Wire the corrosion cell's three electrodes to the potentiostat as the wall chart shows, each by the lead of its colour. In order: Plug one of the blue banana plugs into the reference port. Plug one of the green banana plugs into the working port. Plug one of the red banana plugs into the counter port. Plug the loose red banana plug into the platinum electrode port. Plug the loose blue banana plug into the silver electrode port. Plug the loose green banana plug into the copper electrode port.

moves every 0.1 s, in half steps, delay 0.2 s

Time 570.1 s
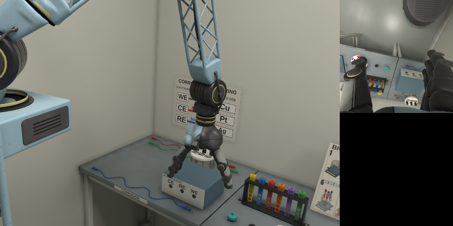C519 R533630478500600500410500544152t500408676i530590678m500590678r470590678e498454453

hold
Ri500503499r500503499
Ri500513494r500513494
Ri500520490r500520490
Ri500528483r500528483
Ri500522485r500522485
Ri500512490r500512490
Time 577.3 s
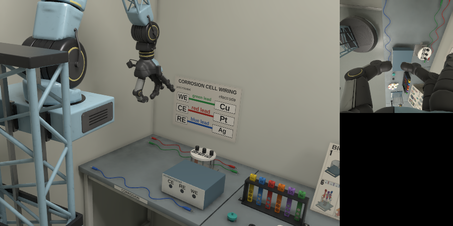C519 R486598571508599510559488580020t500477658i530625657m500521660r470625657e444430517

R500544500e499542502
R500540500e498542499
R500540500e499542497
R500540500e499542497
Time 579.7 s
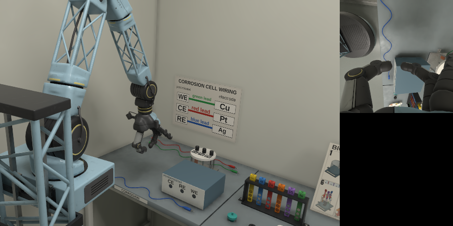C519 R486654571508599510559488580020t500477658i530625657m500521660r470625657e445486518

R500542500e500542500
R500542500e500542500
R500542500e500542500
R500538500e499540497
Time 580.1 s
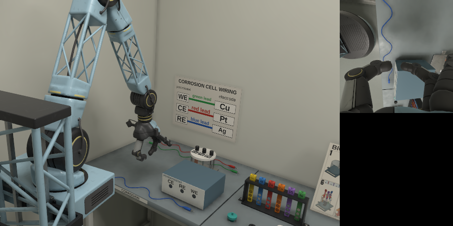C519 R486664571508599510559488580020t500477658i530625657m500521660r470625657e445497518

R500542500e500542500
R500544500e500542500
R500544500e500542500
R500540500e499542497
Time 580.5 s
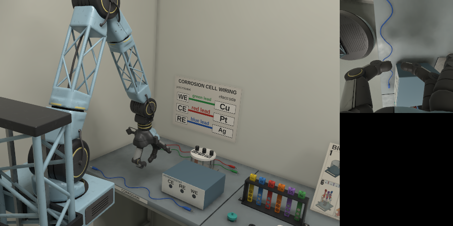C519 R486672571508599510559488579020t500477658i530625657m500521660r470625657e445504518

R500538500e497540496
R500534500e497538494
R500528500e496534491
R500522500e497526494
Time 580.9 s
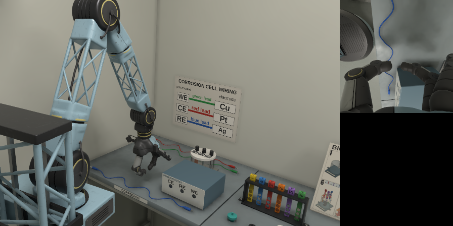C519 R486681571508599510559488579020t500477658i530625657m500521660r470625657e445513518

R500516500e498518499
R501510498e501510503
hold
hold
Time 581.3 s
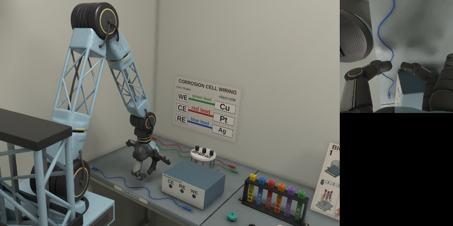C519 R486686571508599510559488580020t500477658i530625657m500521660r470625657e444519516

hold
R501508498
R501518498
R502534496
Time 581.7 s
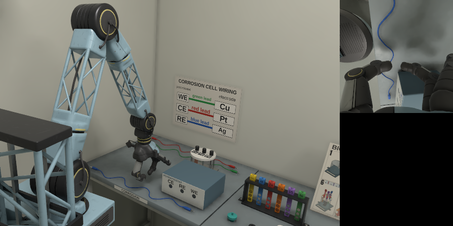C519 R486686571508599510559488580020t500477658i530625657m500521660r470625657e444519517

R502546496
R501550498
R501546498
R498534499
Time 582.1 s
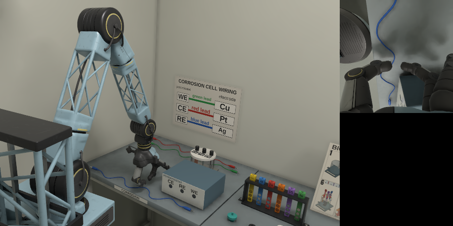C519 R487694570508599509559488579020t500477658i530625657m500521660r470625657e448522522

R500522500
R500510500
R500504500
R500504500
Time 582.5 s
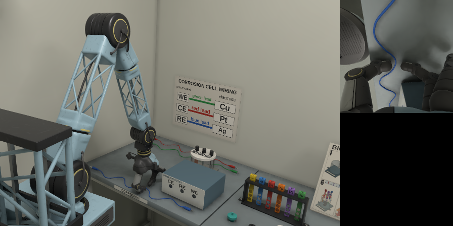C519 R487701570508599509559488580020t500478657i530625657m500521660r470625657e452526527

Rt500499501
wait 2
R502500501
R502498501t500500501m500498500
Rt500504501m500495500
R500500500
Rt500505500m500495500
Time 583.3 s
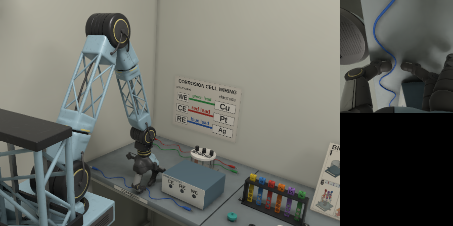C519 R487701570508599509559488580020t500478658i530625657m500520660r470625657e452526527

Rt500504500m500495500
Rt500503500m500495500
Rt500503500m500495500
Rt500504500m500495500
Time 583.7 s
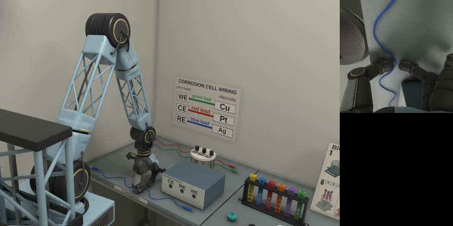C519 R487701570508599510559488580008t500483658i530625657m500514660r470625657e452526527

Rt500504500m500495500
Rt500505500
Rt500505500
Rt500502498m500496498
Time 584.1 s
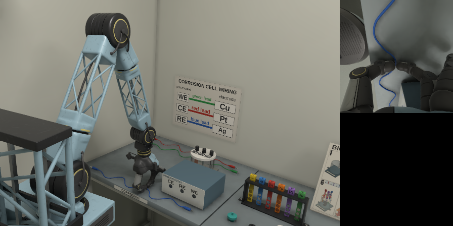C519 R487701570508599510559488580000t500486658i530625657m500509660r470625657e452526527

Rt500504497i500496503m500491495r500496503
Rt500511492i500494505m500480487r500494505
Rt500517488i500493506m500472479r500493506
Rt500519487i500492506m500471477r500492506
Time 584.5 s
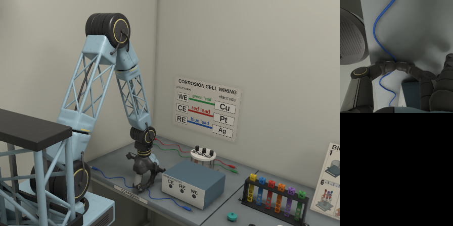C519 R487701570508599510559488580000t500488658i530622659m500506660r470622659e452526527

R493496505i500492506r500492506
R485494510500502500500i500492506r500492506
R474490523500506500500i500492505m500472478r500492505
R465488536500512500500i500492505r500492505
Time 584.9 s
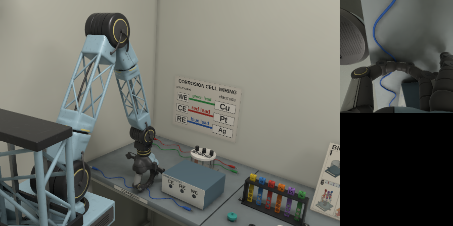C519 R486700571508599510560488579000t500489657i530613666m500505659r470613666e452526527

R454486548500516500500i500492505r500492505
R447490556500518500500t500517488i500492505m500473478r500492505
R447492560500520500500t500514490i500492505m500477482r500492505
R452496560500520500500t500510493i500491504m500482487r500491504
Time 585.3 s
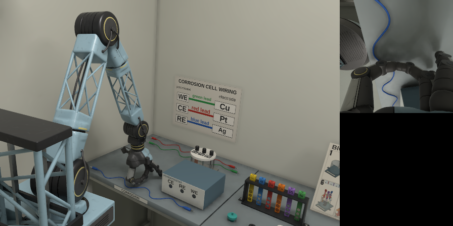C519 R478698579508599509567488573000t500489657i530604672m500505659r470604672e443525530

R458496553500516500500t500506495i500491504m500488491r500491504
R467498541500510500500t500502497i500491504m500494495r500491504
R481500524t500499499i500491504m500500499r500491504
R493500512502502501500t500497500i500499500m500502500r500499500
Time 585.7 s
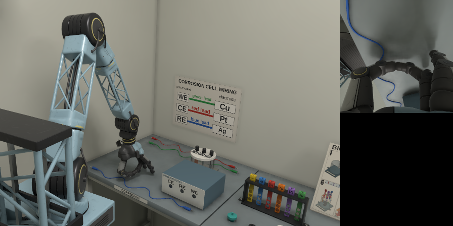C519 R468697591510599507576488564000t500488657i530593677m500506659r470593677e430528536

Ri500508496m500502500r500508496
R500500500i500515492r500515492
Rt500502498i500516492m500496497r500516492
Rt500511494i500512493m500484489r500512493
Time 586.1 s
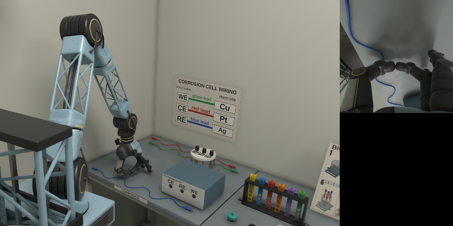C519 R466697594509599508577488562000t500486657i530593677m500508659r470593677e427529538

R500496500t500517488i500504498m500475480r500504498
R497486501t500515490i500493503m500478483r500493503
R495474502500496500500t500511492i500492505m500482486r500492505
R487466502497482501500t500504496i500501500m500490492r500501500
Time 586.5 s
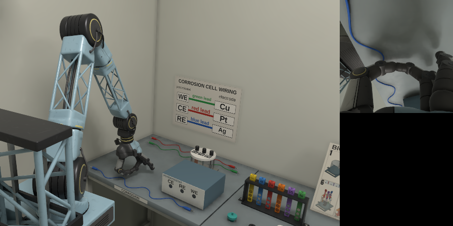C519 R466696594509599508577488563000t500489654i530606671m500505656r470606671e428529538

R481466506496468500500t500492501i500514491m500508501r500514491
R478472507494456499500t500483503i500521486m500520504r500521486
R478480507494448499500t500484504i500519486m500521505r500519486
R480484508493446501500t500489503i500512490m500514504r500512490
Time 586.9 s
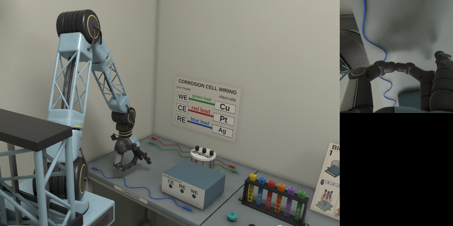C519 R463689595508599507566489575000t500485654i530608669m500508656r470608669e427525532

R483486507493446501500t500496501m500505501
R480490508495446502500t500501500m500500501
R478490507495446502500m500498500
R478490507495446502500
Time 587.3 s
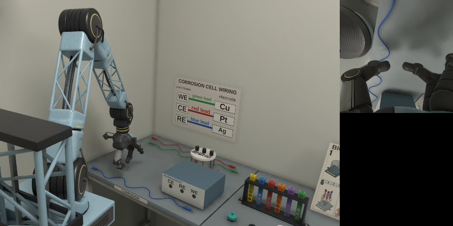C519 R458686596505600505525494596029t500473657i530624657m500525660r470624657e430523529

R478492507496446503500t500502501m500498500
R478492507496446503500
R478492507496446503500m500498500
R476494507496446503500t500501500
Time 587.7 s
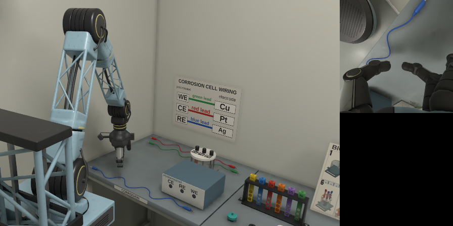C519 R454684597503600503490497599025t500475658i530624657m500523661r470624657e433523528

R478496507496446503500t500501500
R477496508496448503500
R477496508496448503500t500502500m500499500
R476496507498446504500
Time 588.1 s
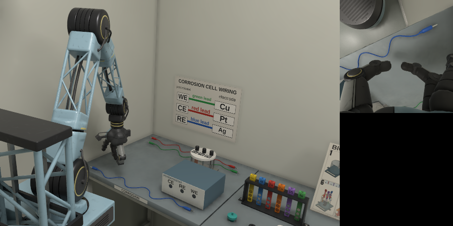C519 R449683599500600501451499587023t500476658i530624657m500521660r470624657e437523527

R477496506498446504500
R477496506498446504500
R477498508498446504500
R477500508498446504500
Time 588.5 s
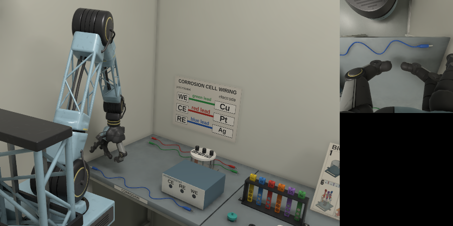C519 R443682601498600499417499556020t500477658i530624657m500521660r470624657e441524528

R476500507498446504500
R476500507500446504500
R477500508500446504500
R478500507500446504500
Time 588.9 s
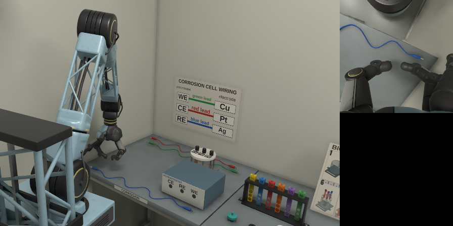C519 R439682602497600496403498523020t500477658i530624657m500521660r470624657e443525529

R476502507500448504500
R477502508500448504500
R477504508499446506500
R477506506499446506500
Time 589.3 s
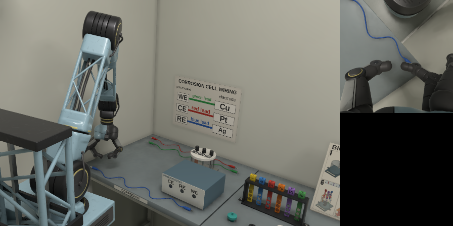C519 R434682604495600495402494483020t500477658i530624657m500521660r470624657e447526531

R477506506500446504500
R477506508502446505500
R478510507501448507500
R477516506499452506500
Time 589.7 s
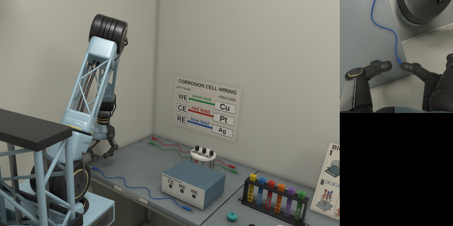C519 R428683605494600492417491445020t500477658i530624657m500521660r470624657e451529534

R476520507500458504500
R478526507501474503500
R486530504
R495522502
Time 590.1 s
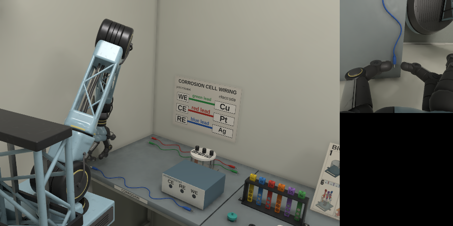C519 R423687607493599490441488420020t500477658i530624657m500521660r470624657e456534539

R499510502502500501500
hold
R499500497500500500500
hold
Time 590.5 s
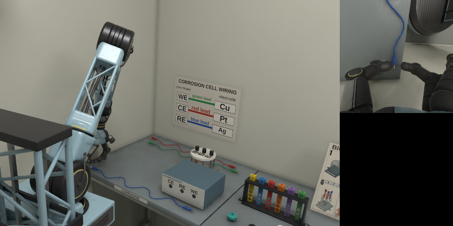C519 R422691607493599490442488419020t500477658i530624657m500521660r470624657e456536542

R500500500
hold
hold
R497508501e493502505
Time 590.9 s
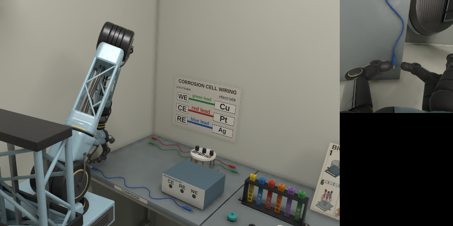C519 R422691607493599490442488419020t500477658i530624657m500521660r470624657e456536542

R495518502
R494532503500498500500
R496540503
R499536502500498500500
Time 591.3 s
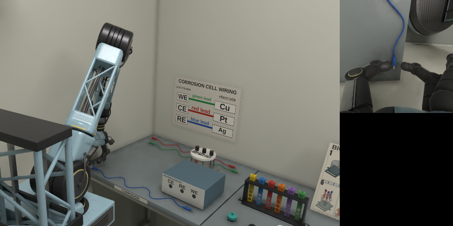C519 R421695608493599490443488419020t500477658i530624657m500521660r470624657e455538545

R500524500
R500512500
hold
R500502500
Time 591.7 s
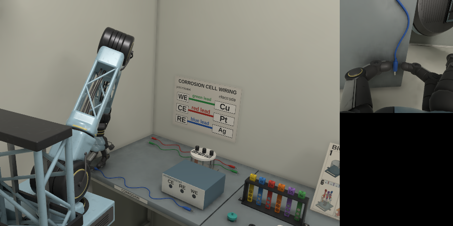C519 R421700608493599490444488418020t500477658i530624657m500521660r470624657e455542549

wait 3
R501500498
Rt500501500m500498500
Rt500504500m500495500
Rm500495500
Rt500504500m500495500
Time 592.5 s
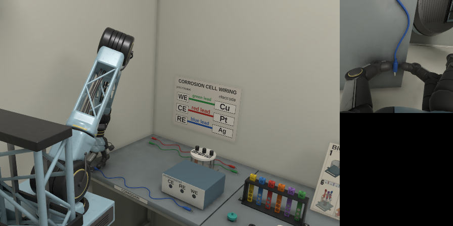C519 R421701608493599490444488418019t500478658i530624657m500520660r470624657e455542549

Rt500504500m500495500
Rm500495500
Rt500504500m500495500
Rt500499500m500498500
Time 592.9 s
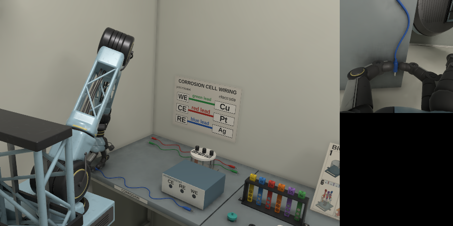C519 R421701608493599490444488418007t500483658i530624657m500513661r470624657e455542549

Rt500502498i500499502m500495497r500499502
Rt500503498i500498502m500494497r500498502
Rt500504498i500496504m500494497r500496504
Ri500494505r500494505
